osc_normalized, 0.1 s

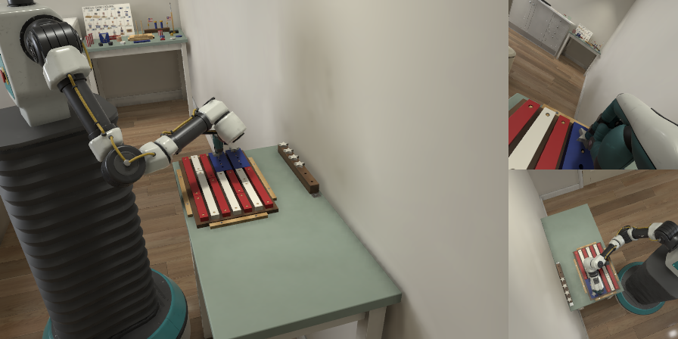R 413 -217 45, 7 34 -94, 42 84 34, 0, tips 21 44 80, 17 47 124, 6 43 74, -10 40 66, -22 38 60. Base. Camera -209 -1294 663, 51 71 -49, 80 -60 -4

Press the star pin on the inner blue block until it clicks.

[0.013, -0.003, 0.066, 0.000, 0.000, 0.000, 1.00, 0.000, 0.000, 0.000, 0.000, 0.000, 0.000, 0.000, 0.000, 0.000, 0.000, 0.000, 0.000, 0.000, 0.000, 0.000, 0.000, 0.000, 0.000]
